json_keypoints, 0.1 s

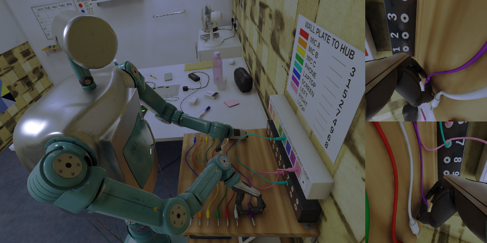R 499 -94 2, 1 -67 -74, 100 5 -3, 7, tips 17 31 106, 18 63 108, 6 43 74. L 496 337 3, -4 66 -75, -100 -2 3, 7, tips 16 -31 106, 18 -63 108, 6 -43 74. Base. Camera 395 -504 778, -16 78 -60, 99 8 -15
{"right": {"points": [498.0, -13.9, 91.3, 485.1, -94.7, 2.5, 512.2, -93.4, 1.6], "thumb": [17.4, 31.1, 106.4], "index": [17.7, 63.4, 107.6], "middle": [6.4, 43.0, 74.3]}, "left": {"points": [501.0, 257.5, 92.5, 482.7, 336.9, 3.3, 509.8, 337.4, 2.4], "thumb": [16.3, -31.0, 106.5], "index": [17.7, -63.0, 108.1], "middle": [6.3, -43.2, 74.4]}, "base": [0.0, 0.0, 0.000]}

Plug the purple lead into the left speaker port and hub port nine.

{"right": {"points": [498.5, -14.1, 89.8, 485.7, -94.9, 0.9, 513.1, -93.6, 0.0], "thumb": [17.6, 30.4, 106.1], "index": [17.5, 63.3, 107.3], "middle": [6.3, 43.1, 74.5]}, "left": {"points": [501.1, 257.3, 89.3, 483.4, 337.0, 0.3, 510.7, 337.6, -0.4], "thumb": [17.4, -30.8, 105.8], "index": [17.6, -62.6, 108.1], "middle": [6.3, -43.3, 74.7]}}
